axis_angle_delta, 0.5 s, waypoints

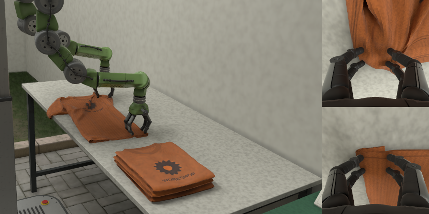R 479 -293 23, 0 1 -100, -100 8 0, 53, tips 19 -34 147, 18 34 146, -18 34 146, -18 -34 146. L 553 252 23, 0 0 -100, -92 40 0, 53, tips 18 35 147, 18 -34 147, -18 -35 146, -18 34 146. Base. Camera -411 -1777 775, 53 78 -34, 84 -54 8

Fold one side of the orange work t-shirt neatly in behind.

right position: -0.1 0.0 -0.8; gripper: 5.3; thumb: 0.0 0.0 0.0; index: 0.0 0.1 0.0; middle: 0.0 0.1 0.0; ring: 0.0 0.0 0.0
left position: -0.1 0.0 -0.7; rotation: -0.33 -0.92 -0.23 0.1; gripper: 5.3; index: 0.0 0.0 0.1; middle: 0.0 0.0 0.0; ring: 0.0 0.0 0.0
base: 0.0 0.0 0.0
